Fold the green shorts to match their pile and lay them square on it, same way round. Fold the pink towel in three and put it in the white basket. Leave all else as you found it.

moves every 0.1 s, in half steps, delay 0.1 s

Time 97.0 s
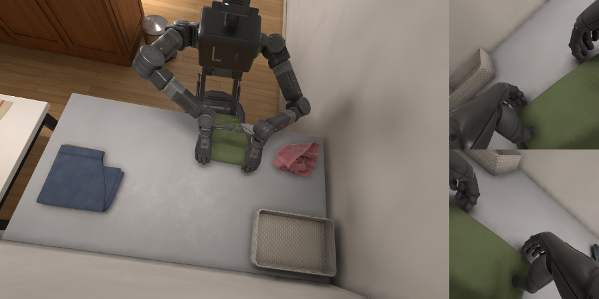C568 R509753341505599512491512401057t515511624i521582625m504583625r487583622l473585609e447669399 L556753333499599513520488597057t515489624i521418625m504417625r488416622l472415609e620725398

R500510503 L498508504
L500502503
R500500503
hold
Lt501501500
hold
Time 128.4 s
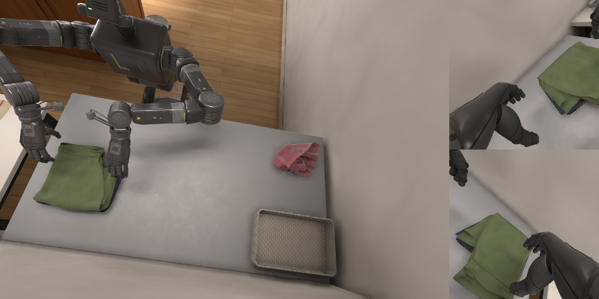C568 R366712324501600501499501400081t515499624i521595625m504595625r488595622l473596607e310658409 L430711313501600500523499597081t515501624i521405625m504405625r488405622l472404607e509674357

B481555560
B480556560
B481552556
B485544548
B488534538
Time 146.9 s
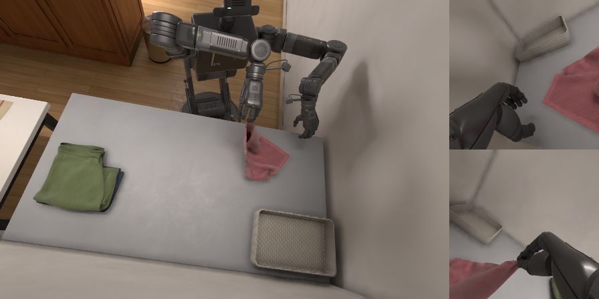C568 R544670347498594467492467406000t517544625i522552626m507550626r488547622l473549610e468632399 L614720363500600501462500592045t515483624i521423625m504423625r488423622l473420609e651683449

R486462496480498502500
R485462498480498502500e486496505
R485460498480496502500e483504496
R483462496480496502500e485504498
R485466495480498502500
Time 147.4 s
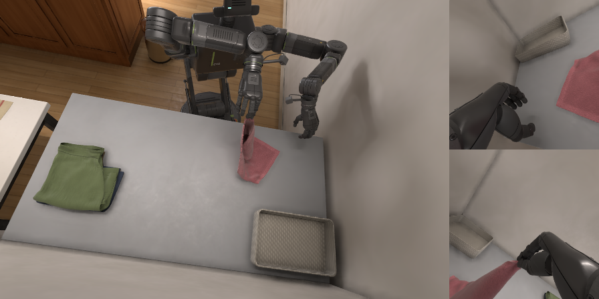C568 R541661345498588452495452413000t517544625i522552626m507550626r488547622l473549610e464631401 L614720363500600501462499592045t515483624i521423625m504423625r488423622l473420609e651682449

R487468498484498501500 L499496501
R493476501489498502500e492502497
R494486503
R496496501497500500500
hold
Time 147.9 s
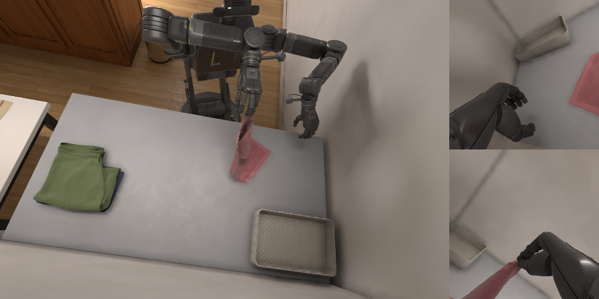C568 R539655344497582443497443418000t517544625i522552626m508550626r488547622l473549610e462631401 L614720363500600501462500592045t515483624i521423625m504423625r488423622l473420609e651682449

R496498501
hold
hold
hold
hold
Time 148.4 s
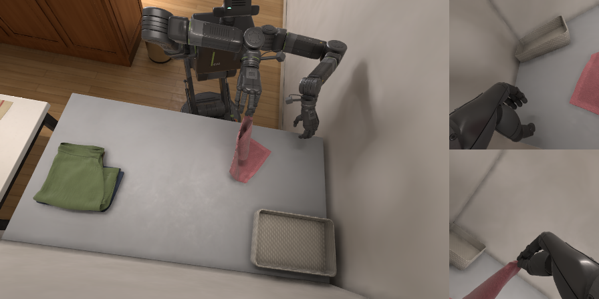C568 R539655343498582443497443418000t517544625i522552626m508550626r488547622l473549610e461631401 L614720363500600501462499592045t515483624i521423625m504423625r488423622l473420609e651683449

hold
hold
hold
R490504501501500499500
R481510503503500497500 L497496503499502499500
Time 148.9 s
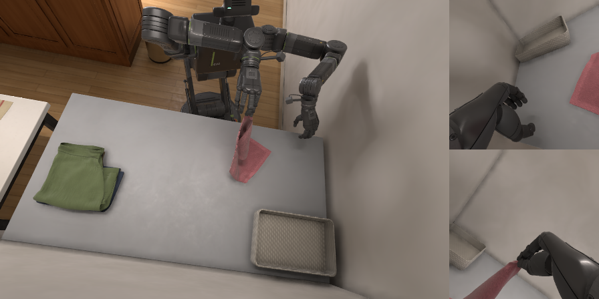C568 R538656343498582443497443418000t517544625i522552626m508550626r488547622l473549610e461631401 L615720363500600501462499592045t515483624i521423625m504423625r488423622l473420609e651682449

R470520503507500496500 L497494503
R463526504509500495500 L496492501
R460530503509500495500 L496492501500502500500
R462530502509500495500 L494492503500504500500
R462530502509502495500 L494492503499504501500
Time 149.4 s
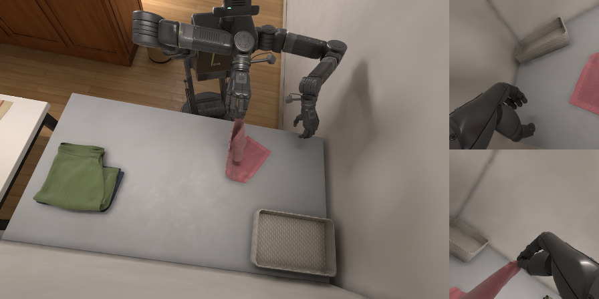C568 R531662344501586448495448415000t517544625i522552626m508550626r488547622l473549610e454633399 L614719363500600500463500593045t515483624i521423625m504423625r488423622l473420609e651682449

R463530504509502495500 L493494504
R463530504509502495500 L493494504500502500500
R462532502509500495500 L491494502500504500500
R462532502510500493500 L491494502
R462532502510500493500 L491494502500502500500
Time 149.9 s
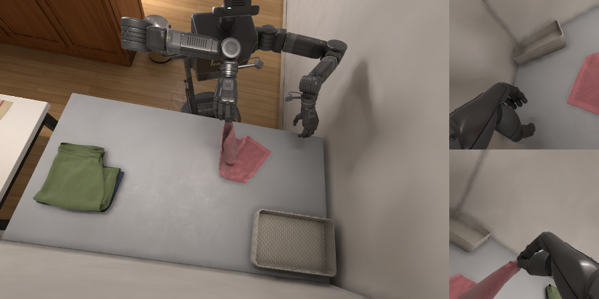C568 R523670344504589455492455411000t517544625i522552626m508551626r488547622l473549610e444638398 L613718363500600500466500594045t515483624i521423625m504423625r488423622l473420609e652682450

R463532504510502496500 L491494502500502500500
R464532502510502496500 L491494502500504500500
R464532502509500495500 L490496504
R464532502510500493500 L490496504499504499500
R464532502510502493500 L489496502
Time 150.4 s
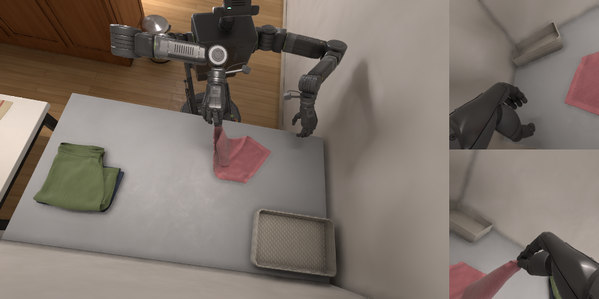C568 R514679345508592463490464407000t517544625i522552626m508551626r488547622l473549610e435644397 L611718364500600500468500595045t515483624i521423625m504423625r488423622l473420609e651682449

R464532502509502495500 L489496502500502500500
R466534501509500495500e466524507 L490498504500504500500
R466534501509500495500 L490498504500504500500
R467534502507500493500 L490498504500504500500
R467534502507500493500 L487496501500504500500
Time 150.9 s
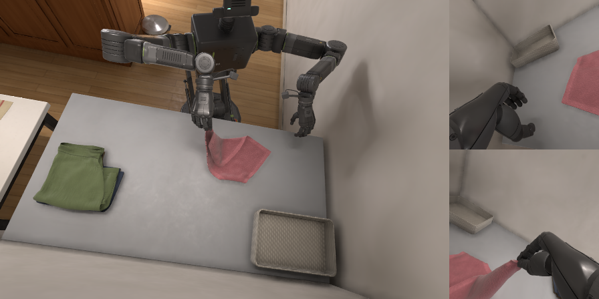C568 R506688345512595470487472405000t517544625i522552626m508551626r488547622l473549610e425651397 L609718364500600499471501596045t515483624i521423625m504423625r488423622l473420609e651682449

R467534502507500493500 L486498502500504500500
R467534502506500495500 L484498501500504500500
R469536501506500495500 L484498501500504500500
R469536501507498493500 L484498501500504500500
R467536500507498493500 L483498502500504500500
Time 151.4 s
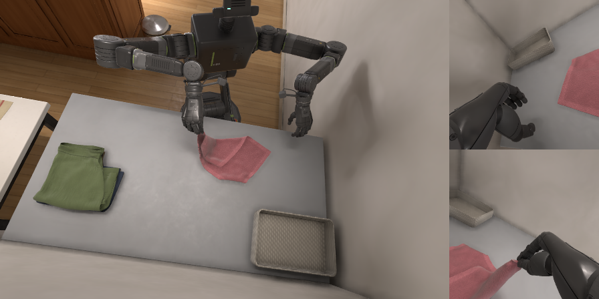C568 R498698345517595476486478403000t517544625i522552626m508550626r488547622l473549610e416659399 L605718364500600500475501597045t515483624i521423625m504423625r488423622l473420609e651682447

R467536500507500493500 L480498502500506500500
R469536501507500493500 L479498500
R470536503507500493500e471530518 L479498500500504500500
R472536501506500495500 L479498500500504500500
R470536500506500495500 L479498500500504500500
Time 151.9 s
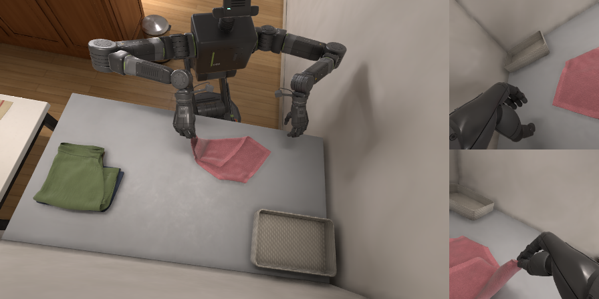C568 R490708345523596483486486402000t517544625i522552626m508550626r488547622l473549610e407670403 L600718363500600500479500598045t515483624i521423625m504423625r488423622l473420609e649681444

R470538500507500493500 L479498500499504501500e492494488
R470538500507500493500 L479498500499504501500e491488490
R472538501507498493500 L476496500500506500500e492492488
R472536501506498495500 L476496500
R472540501506500495500 L476500500500504500500
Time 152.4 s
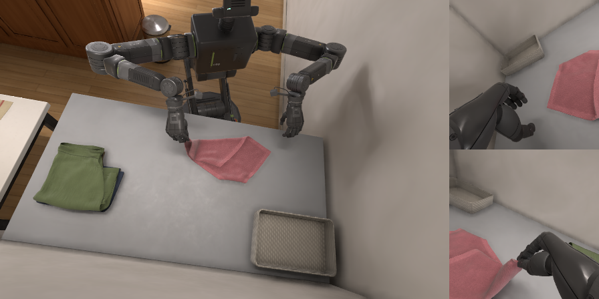C568 R483719344529595489486492401000t517544625i522552626m508550626r488547622l473549610e400679408 L594718363500600500483500599045t515483624i521423625m504423625r488423622l473420609e647680441

R473540500507500493500 L475498499500504500500
R473538500507500493500 L473498500500506500500
R473538500506500495500 L473498500
R479530500504500496500 L479498500499504501500
R484522501504500496500 L484498501
